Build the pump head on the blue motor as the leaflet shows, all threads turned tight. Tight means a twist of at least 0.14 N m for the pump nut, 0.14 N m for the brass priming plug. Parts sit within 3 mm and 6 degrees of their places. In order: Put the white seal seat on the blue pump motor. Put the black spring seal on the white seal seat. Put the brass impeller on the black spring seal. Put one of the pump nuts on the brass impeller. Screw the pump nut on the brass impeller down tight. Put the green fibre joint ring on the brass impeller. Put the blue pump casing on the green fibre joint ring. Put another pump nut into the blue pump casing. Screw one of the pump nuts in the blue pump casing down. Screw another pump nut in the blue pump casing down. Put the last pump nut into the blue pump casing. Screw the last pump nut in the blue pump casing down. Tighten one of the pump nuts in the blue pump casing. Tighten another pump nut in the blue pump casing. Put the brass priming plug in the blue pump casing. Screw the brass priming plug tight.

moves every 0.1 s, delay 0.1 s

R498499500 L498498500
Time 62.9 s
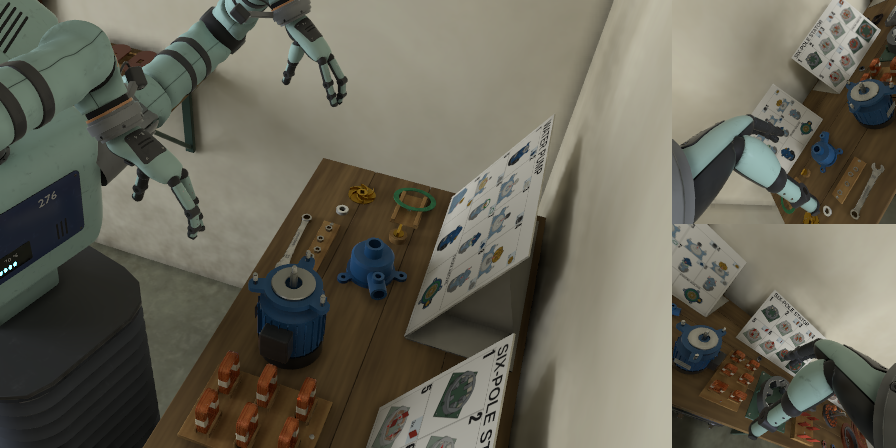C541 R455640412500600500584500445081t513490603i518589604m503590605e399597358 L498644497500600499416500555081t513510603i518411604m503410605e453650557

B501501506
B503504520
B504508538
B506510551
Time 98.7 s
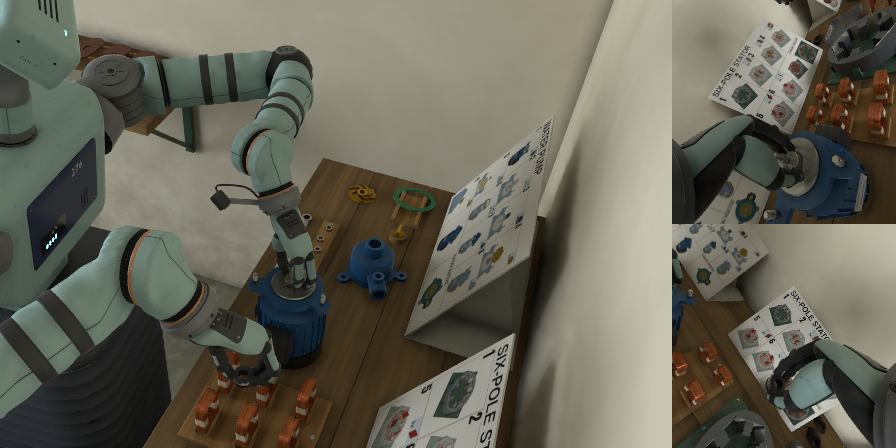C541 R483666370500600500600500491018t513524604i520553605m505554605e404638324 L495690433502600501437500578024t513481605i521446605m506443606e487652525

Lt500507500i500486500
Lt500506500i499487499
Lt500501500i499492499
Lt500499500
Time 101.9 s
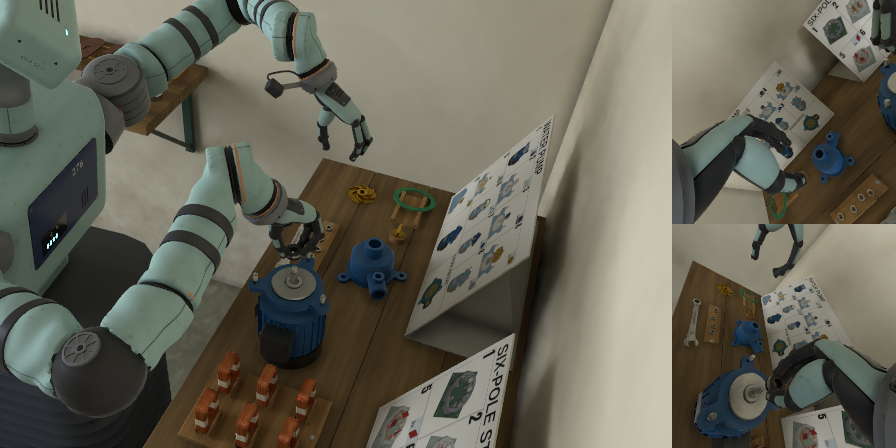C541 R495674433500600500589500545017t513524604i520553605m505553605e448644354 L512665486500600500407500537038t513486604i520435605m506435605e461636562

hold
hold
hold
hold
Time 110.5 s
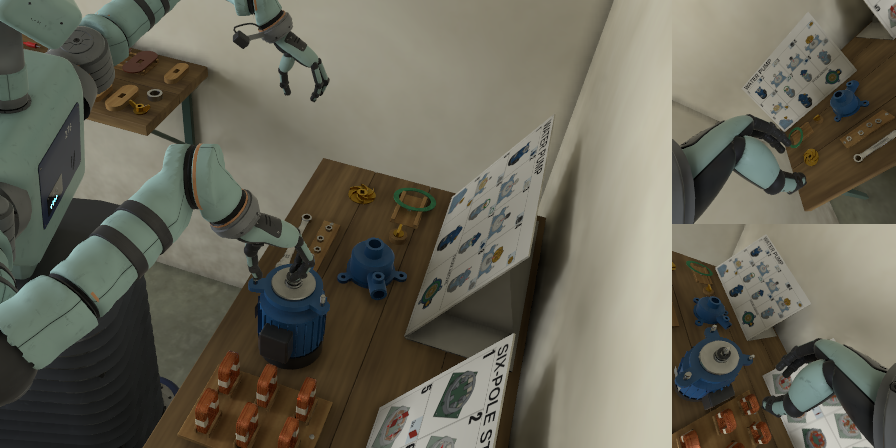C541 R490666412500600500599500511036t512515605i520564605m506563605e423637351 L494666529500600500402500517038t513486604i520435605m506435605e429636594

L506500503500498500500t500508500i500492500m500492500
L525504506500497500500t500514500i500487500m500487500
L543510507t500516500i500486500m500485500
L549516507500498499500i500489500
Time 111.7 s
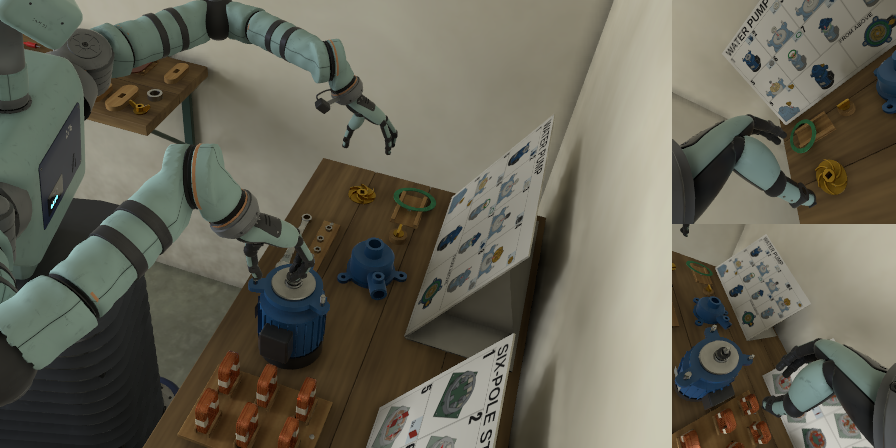C541 R490665412501600500599499511036t512515605i520564605m506563605e423637350 L529705536499600500400499506074t512504604i520417605m506418605e447659584

L499538500
L498525499
L498513500500499500500
L498504500
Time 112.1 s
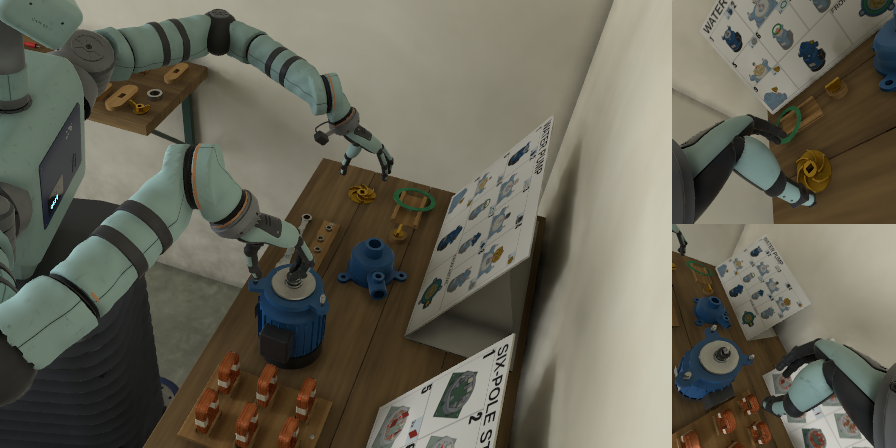C541 R490665412501600500599499511036t512515605i520564605m506563605e423637350 L529717536500600500400500504074t512504604i520417605m506418605e447665583

L499501500
hold
hold
hold
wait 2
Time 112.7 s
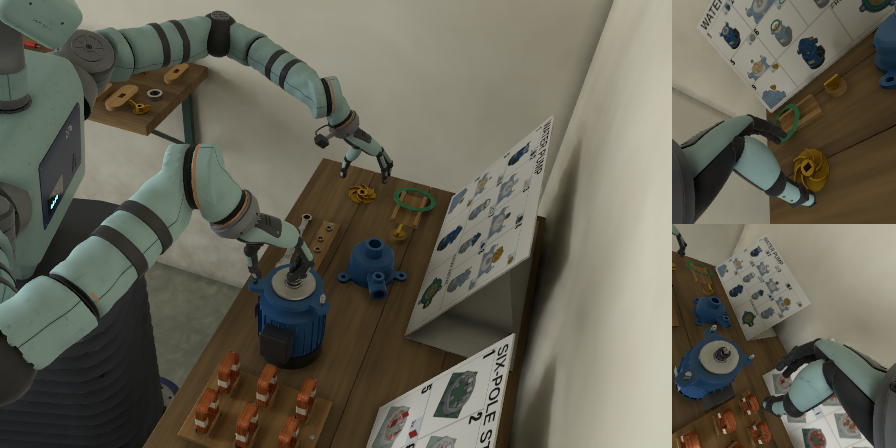C541 R490665412500600500599499511036t512515605i520564605m506563605e423637350 L529718536500600500400500504074t512504604i520417605m506418605e447665583

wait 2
L499499501500507499500
L499500501500514499500
L499502501500516500500
L499505501500516500500
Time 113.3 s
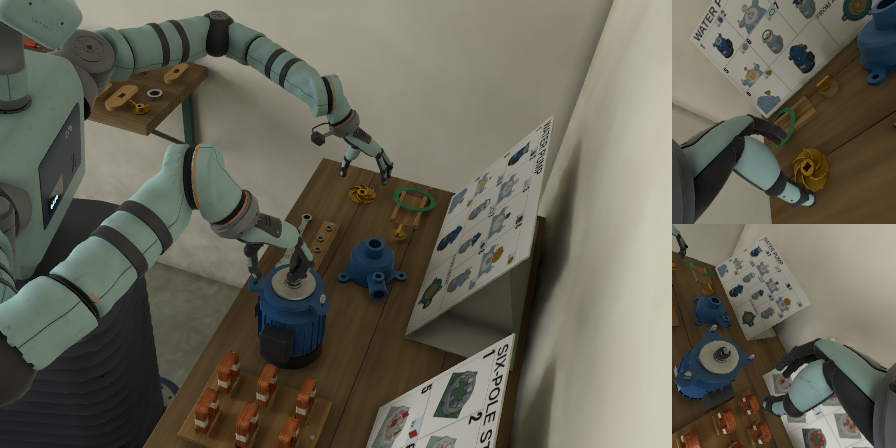C541 R490665412501600500599499511036t512515605i520564605m506563605e423637350 L529719536500600500402500520074t512504604i520417605m506418605e446666584

L500507501500516500500
L500507501500515500500
L499506500500515500500
L499507500500515500500
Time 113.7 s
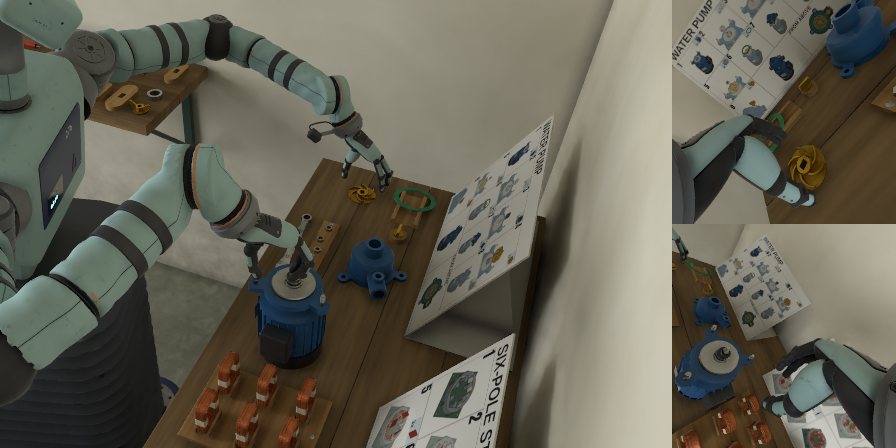C541 R490665412500600500599499511036t512515605i520564605m506563605e423637350 L530722537500600500410500543074t512504604i520417605m506418605e446669584

L499507500500509500500e503504496
L499507500500503500500
L499506500
L499506500
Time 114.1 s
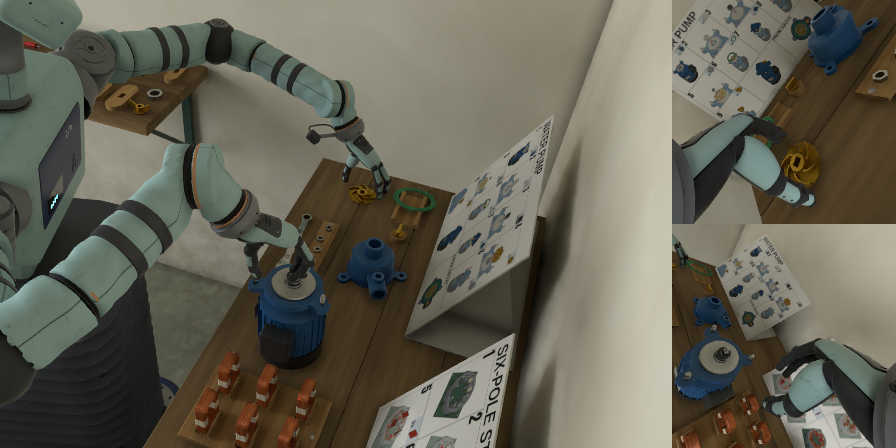C541 R490665412501600500599499511036t512515605i520564605m506563605e423637350 L530726537500600500414500551074t512504604i520417605m506418605e446671584

L499506500
L498505500
L498503500
hold
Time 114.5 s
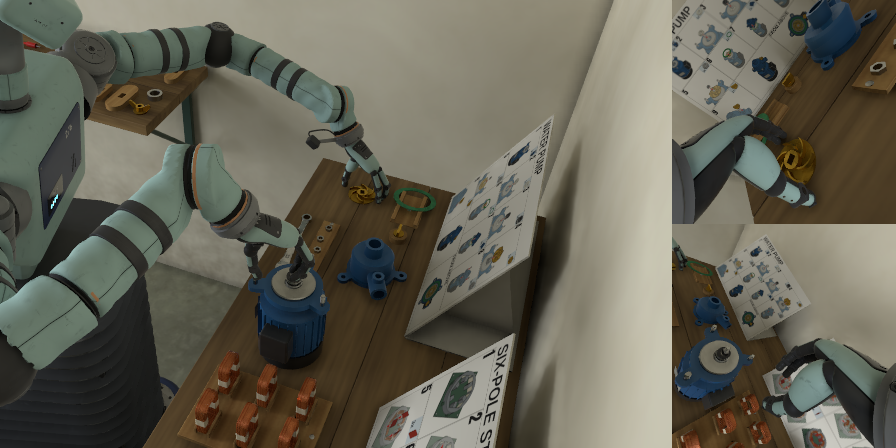C541 R490665412500600500599499511036t512515605i520564605m506563605e423637350 L530729537500600500414500551074t512504604i520417605m506418605e446672583

hold
L499498500t500496500i500503500m500503500
Lt500494500i500505500m500505500
Lt500494500m500505500
Lt500494500i500504500m500505500
Lt500494500i500504500m500505500
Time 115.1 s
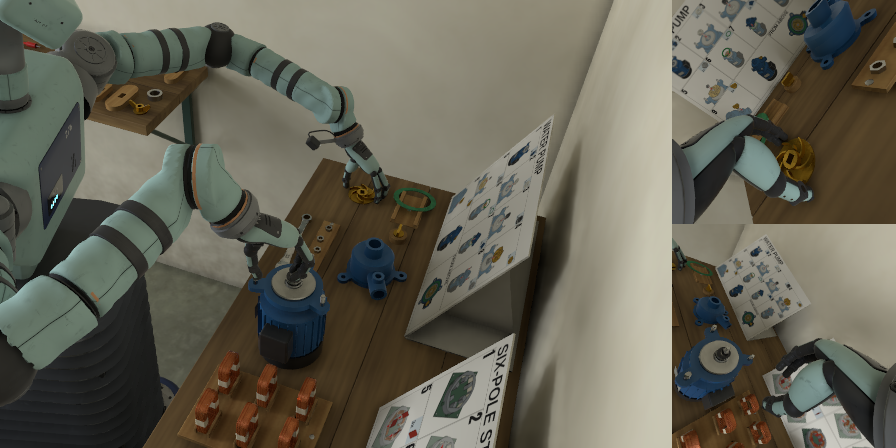C541 R490665412500600500599499511036t512515605i520564605m506563605e423637350 L530729537500600500414500551064t513499604i520422605m506422605e446672583

Lt500494500i500505500m500505500
Lt500494500i500504500m500505500
Lt500499500i500505500m500501500
Lt500496500i500501500m500501500
Lt500491500i500503500m500503500
Lt501487499i500504500m500505499
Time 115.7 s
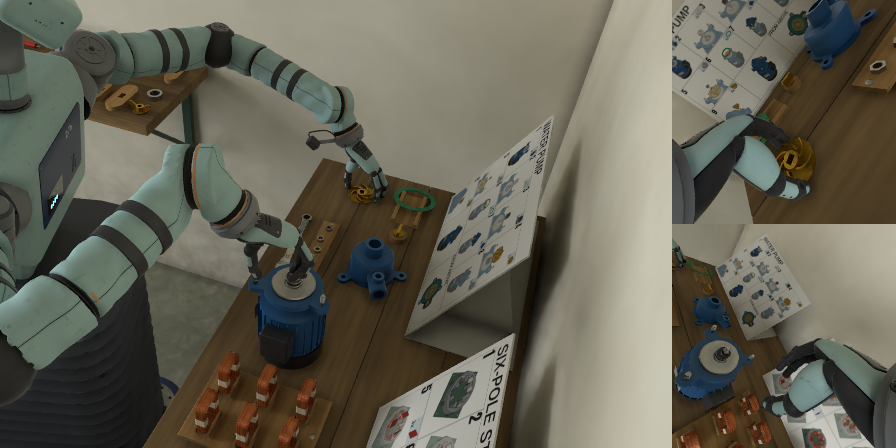C541 R490665412501600500599499511036t512515605i520564605m506563605e423637350 L530729537500600500414500551055t513494604i520426605m506426605e446672583

hold
Lt501488499i500506500m500507499
hold
Lt500489500
hold
Rt501498500i499504501m499497499
Rt500490501i497512502m499484489
Rt500481500i494520500m499477476
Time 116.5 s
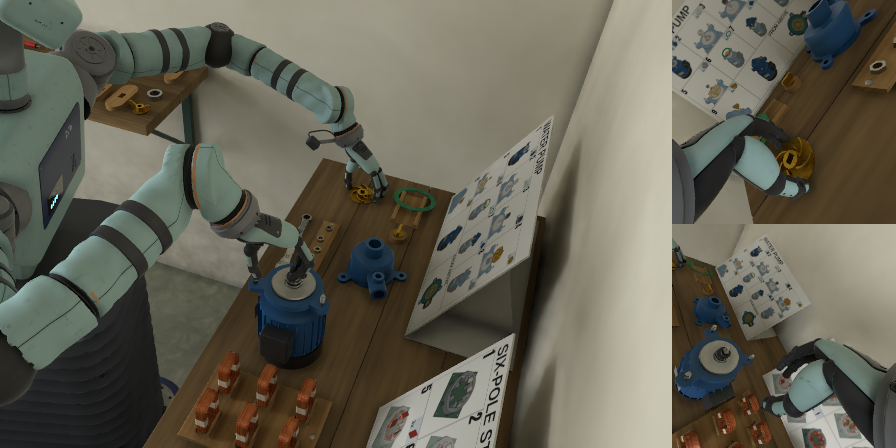C541 R490665412501600500599499511039t513512605i520568606m505558602e423637350 L530729537500600500414500551054t513493605i520426605m506427605e446672583

Rt500479499i495520498m500478463
Rt500483498i495514497m501490471
Rm501498484
Rm500498494
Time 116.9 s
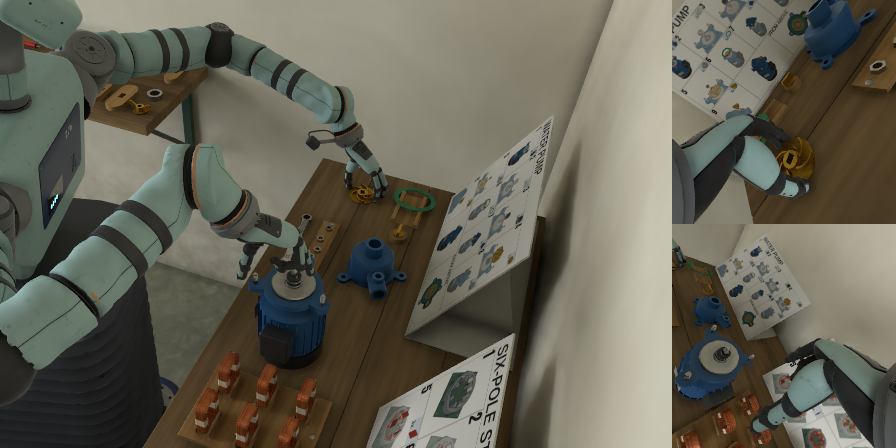C541 R490665412501600500599499511060t512491604i513589604m505538566e423637350 L530729537500600500414500551054t513493605i520426605m506427605e446672583

Rm500499496
R499499502t500507501i500498501m500499497 L499498500
R501499509500504500500t501510498i500492501 L499494500
R503500520500507500500t501514494i500489497 L499488500
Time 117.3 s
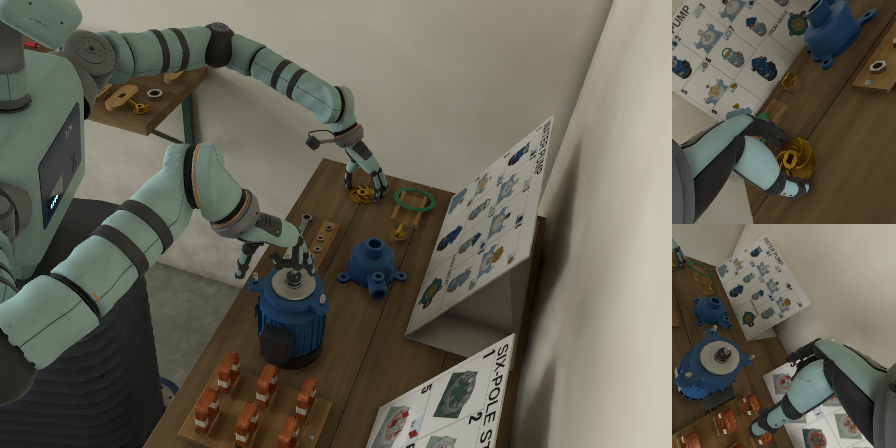C541 R490666414500600500600500508054t513495604i513586605m505537562e424637352 L530728537500600500414500551054t513493605i520426605m506427605e446672583

R506502536500508500500t500513488i500489493 L499470500
R508504548500509500500t500511488i500489486 L499452500
R509504553500509499500t500511492i500490489 L499445501
R509504554500508499500t501510497i501490494 L499444500500499500500
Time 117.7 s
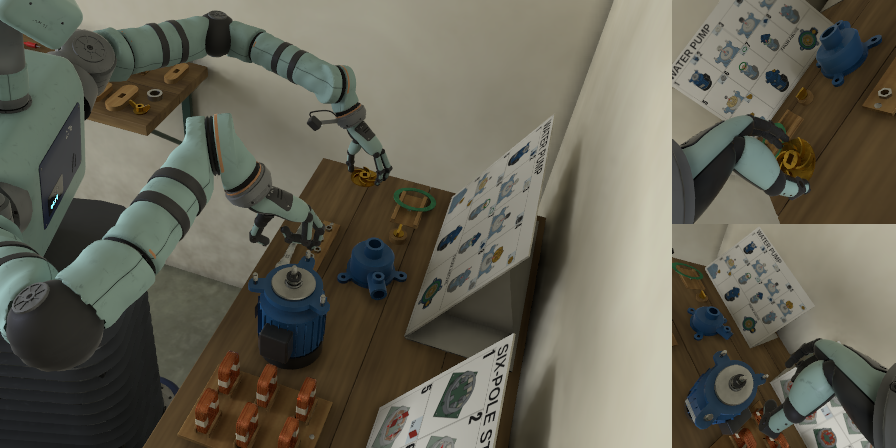C541 R494668433500600500600500495030t513511592i513569593m505537562e441634366 L530711537500600500414500551054t513493605i520426605m506427605e445663585

R509504553500508500500t501507499i501490499 L499444499500497500500
R509504553500508499500i500495500 L499444500500494500500
R509506553500508499500i500495500 L498444499500492500500
R508508552501508499500i501496500 L496445499500492500500
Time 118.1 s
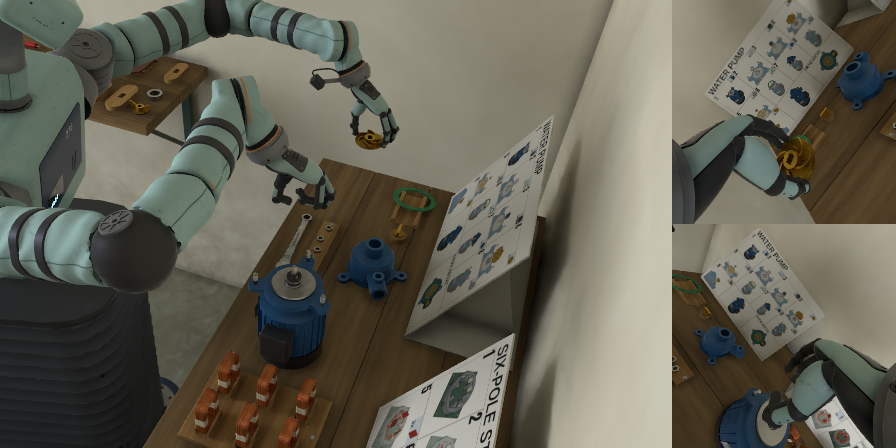C541 R498671457500600499598500482019t514518591i514561592m505537562e454629389 L530687537501600500410501543054t513493605i520426605m506427605e446652585

R508515549501508499500 L489447497500492500500
R508524545501508499500t500503500i500498500e515513551 L480452494500492500500e493472501
R506534537501509499500t500501499i500498499e513521545 L466464490500493500500
R504542528501509500500t500504498i500496498m500500498 L454477488500493500500
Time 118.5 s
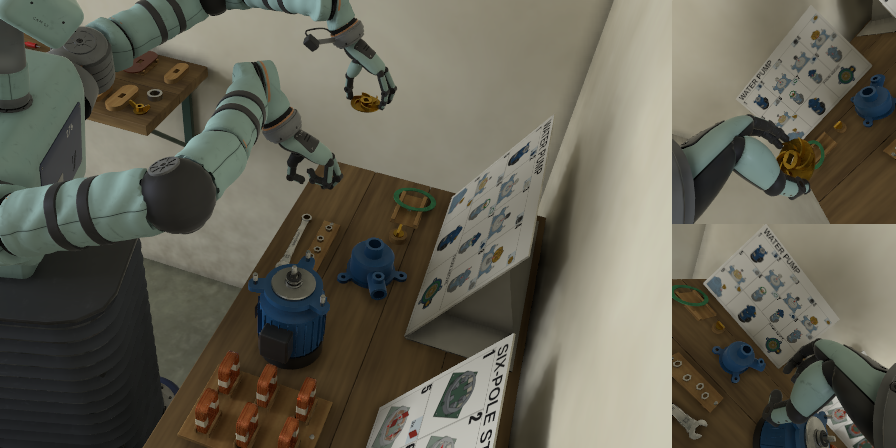C541 R502682478500600499595500469015t514520591i514557592m505537562e460632412 L521667535501600500405501532054t513493605i520427605m506427605e441640586

R502547518501508499500t500499500i500500499m500500501 L448489486500492500500
R501552509501508499500t500501501i500502501m500500501 L446497486500492501500t501488499i499506500
R500554503501508500500t500500501m500500501 L452500487500493502500
R499553499501507500500i500501501 L461500489500494501500
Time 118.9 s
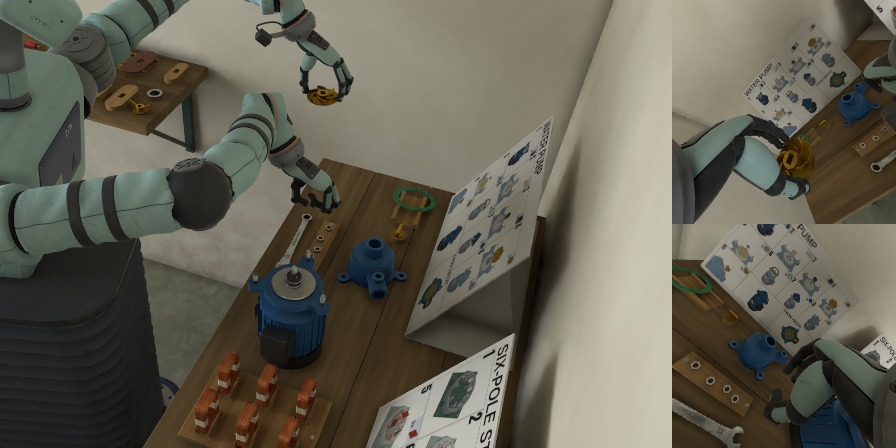C541 R503704484500600499590500457014t514521591i514558592m505537563e462644423 L499665529501600500402501521054t513493605i520426605m506427605e431635592

R499547498501505500500 L477500493500496501500
R499538499
R499525499
R499512499500499499500
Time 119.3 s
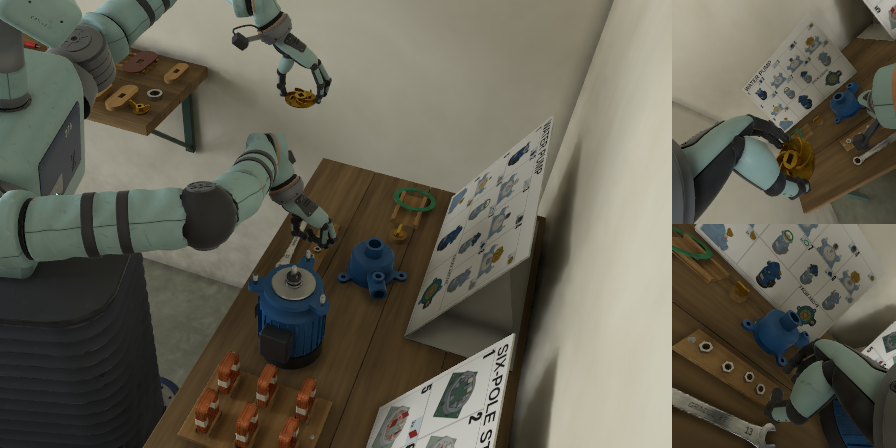C541 R503722483499600500588500453014t514521591i514558592m505537563e463655425 L494665528500600500401500517054t513493605i520426605m506427605e429634593

R498504499
R498500499
hold
hold
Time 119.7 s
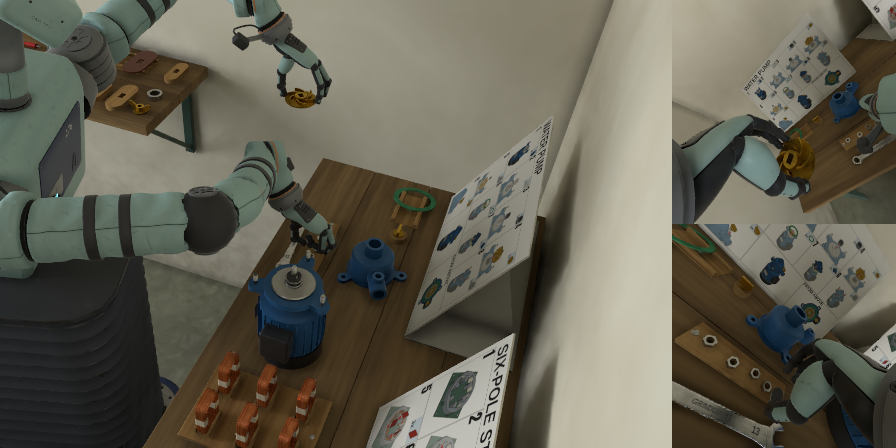C541 R503723483500600500589500453014t514521591i514558592m505537563e463656426 L494665528500600500401500517054t513493605i520426605m506427605e429634593

hold
hold
L498498498
L498498497
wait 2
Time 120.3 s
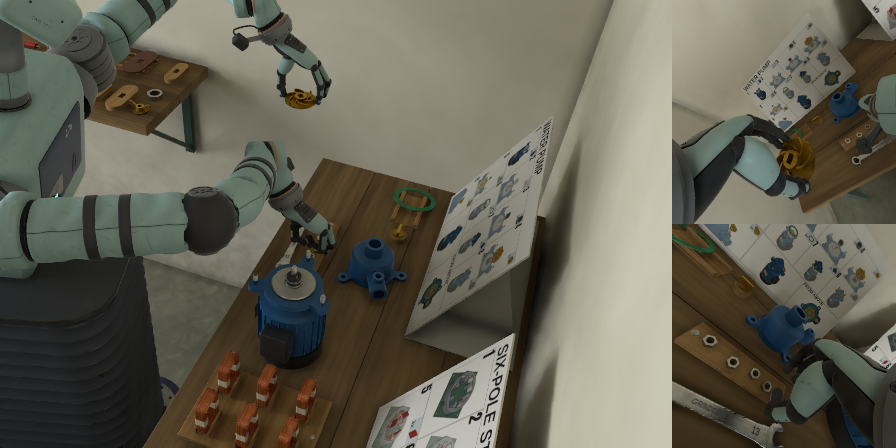C541 R503723483500600500589500453014t514521591i514558592m505537563e463656425 L493666527500600500401500517054t513493605i520426605m506427605e429634593

hold
R499499499500493500500
R499500499500486500500
R499502499500484500500
R499504499500484500500
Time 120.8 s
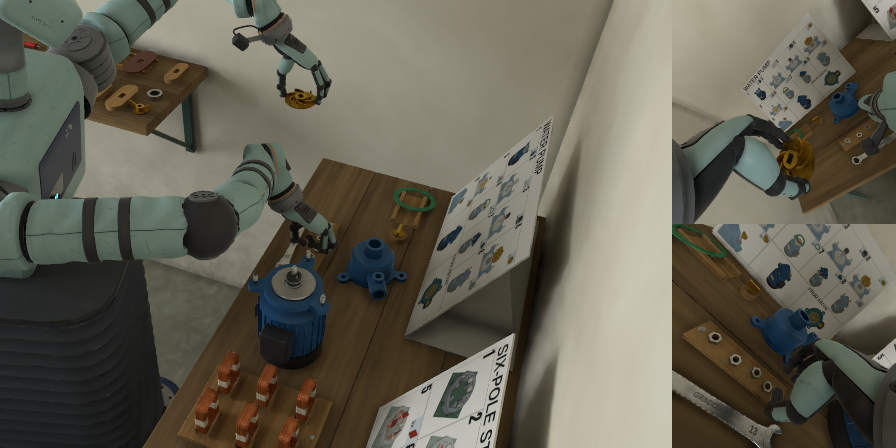C541 R503724484500600499594500466014t514521591i514558592m505537563e463657421 L493666527500600500401500517054t513493605i520426605m506427605e429634593

R500504500501484500500
R500504500501484500500
R499503500500484500500
R499504500500486500500
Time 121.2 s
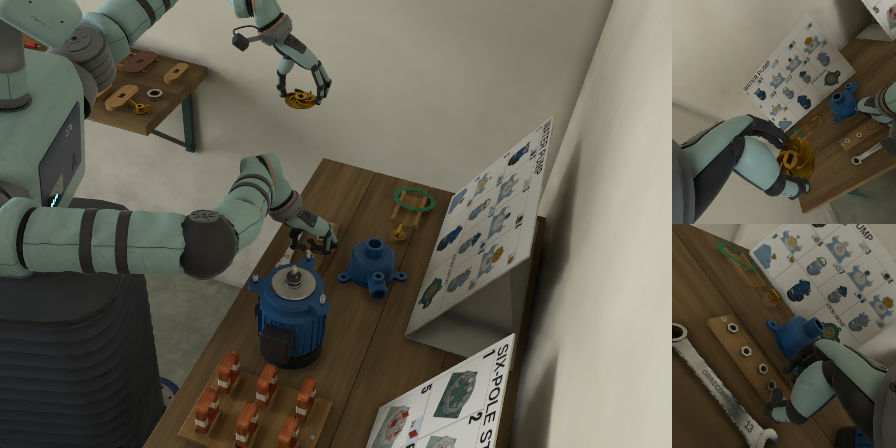C541 R503726484500600500600500490014t514521591i514558592m505537563e464660415 L493666527500600500401500517054t513493605i520426605m506427605e429634593

R499504500501491500500
R499504499
R499504499
R499504499
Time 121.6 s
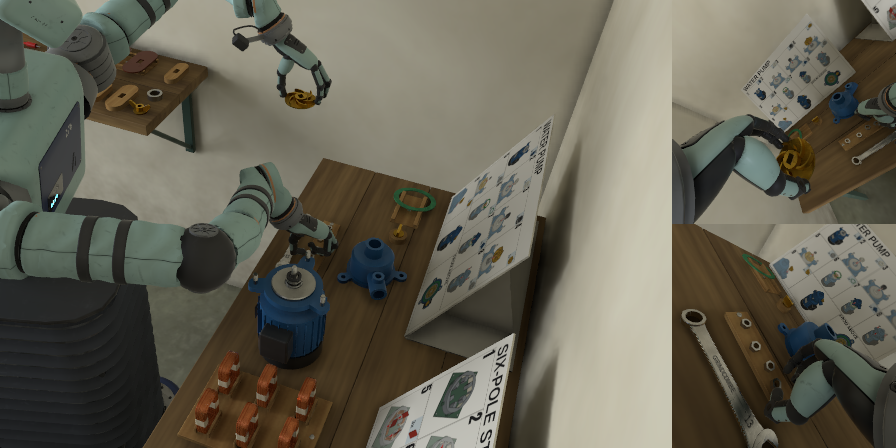C541 R504729484500600500600500502014t514521591i514558592m505537563e463663413 L493666527500600500401500517054t513493605i520426605m506427605e429634593

R499504499
R499503499
R499501499
hold
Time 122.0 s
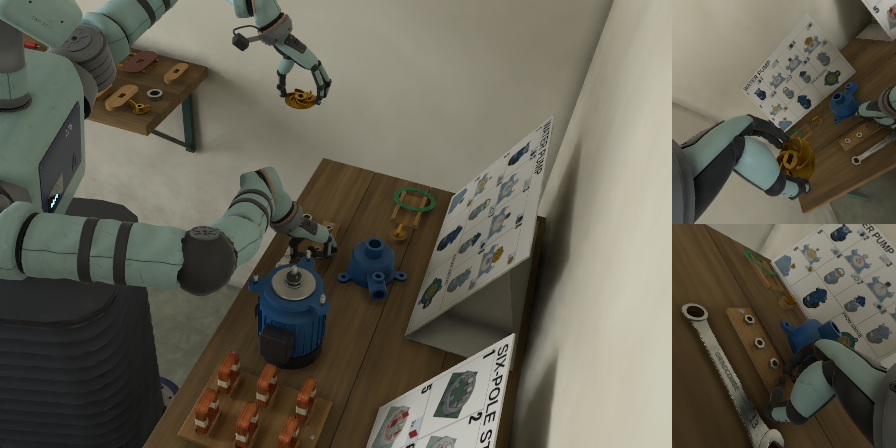C541 R504731484500600500600500501014t514521591i515557591m505537563e463664414 L493665527500600500401500517054t513493605i520426605m506427605e429634593

hold
Rt500505500i500495501
hold
hold
Ri501495500
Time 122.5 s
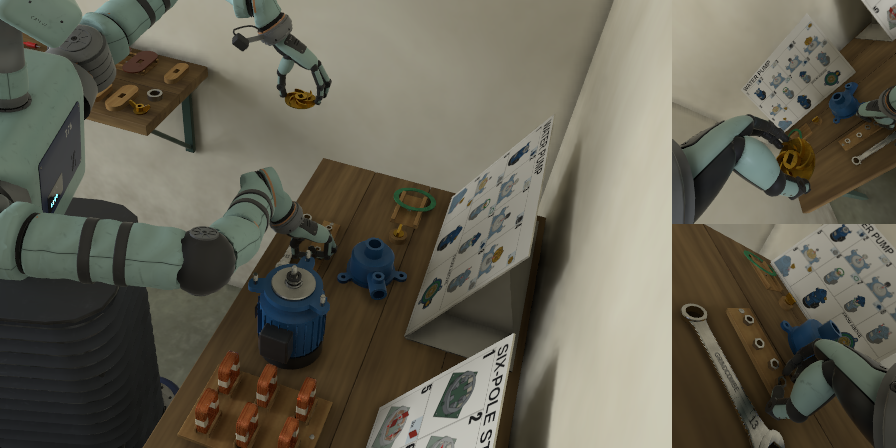C541 R504731484500600500600500501008t514525591i515553591m505537562e463664414 L493666527500600500401500517054t513493605i520426605m506427605e429634593

Ri501495500
R498499499t500502500i500495500
Rt500502500i500496501
Rt501500499i500499499 Lt499488499i500506500
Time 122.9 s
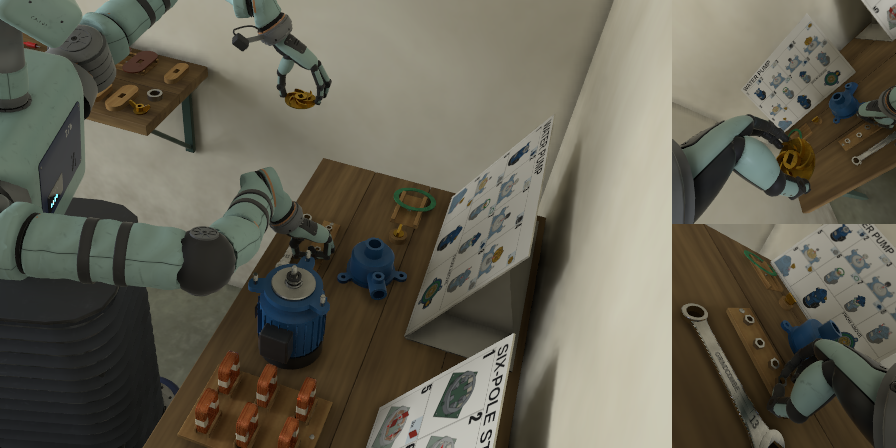C541 R504731484500600500600500501004t514526591i515549592m505537562e463664414 L493666527500600500401500517054t513493605i520426605m506427605e429634593

R499500499t501502498i501498498m500500498
Rm500500497
Rt500504499i500496499
Rm500500497
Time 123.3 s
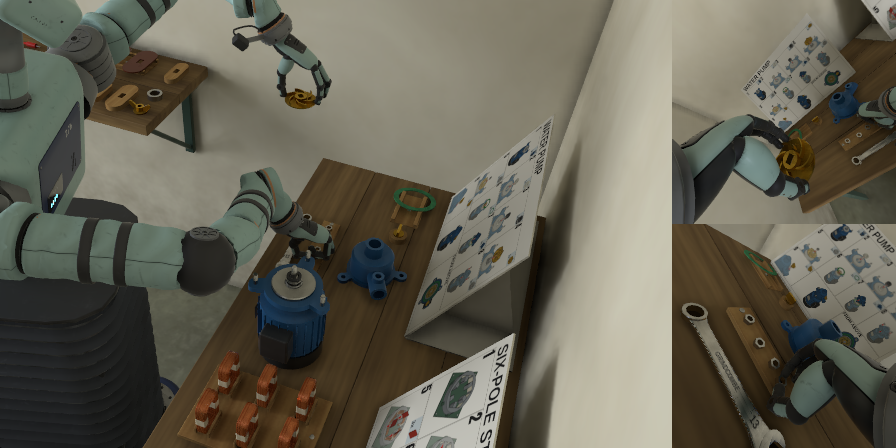C541 R504731484500600500600500501004t515526590i516549590m505537560e463664414 L493666527500600500401500517054t512493604i520427605m506427605e429634593

Rm500500497
hold
Rm500500497
R498497499
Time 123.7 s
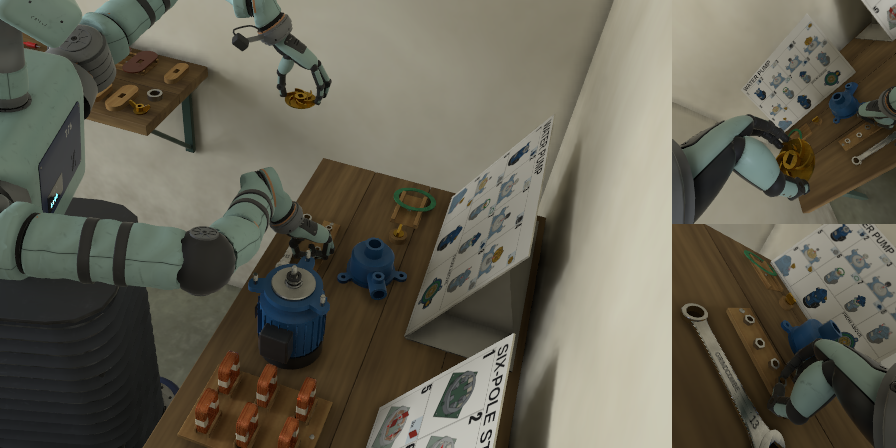C541 R504731484500600500600500501004t514526590i515548591m505537557e463664414 L493666527500600500401500517054t512493604i520427605m506427605e429634593

R498495499 Lt502488499m499506500
R499491499m500501498
R499488499
R499485499
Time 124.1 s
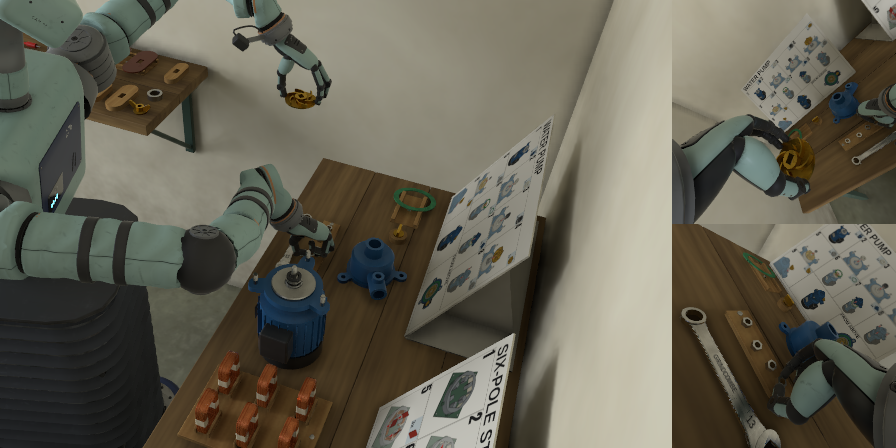C541 R504728484500600500600500501004t514526590i515548591m505538554e463662413 L493666527500600500401500517054t513493604i520426605m505427606e429634593

R499480499
R499470499
R499456499
R499448499
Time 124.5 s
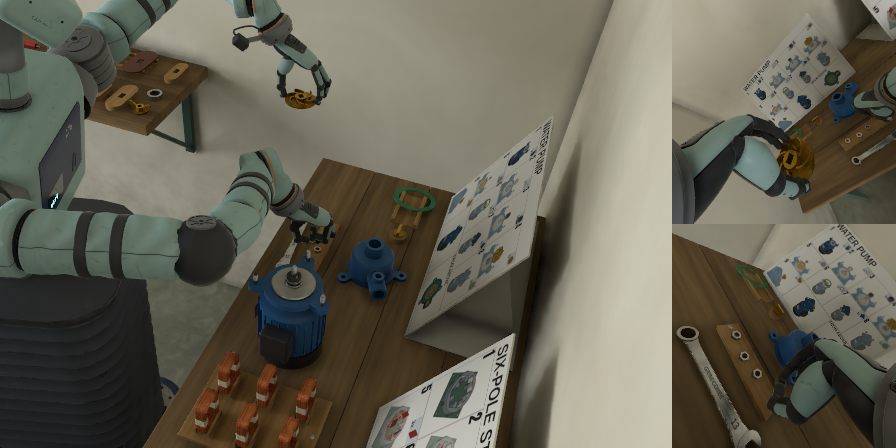C541 R504715484500600500600500501004t514527590i515548591m505538554e464654412 L494666527500600500401500517054t513493604i520427605m505427606e429634593

R499446499
R499445499
R499445499
R498446499 Lt499488499
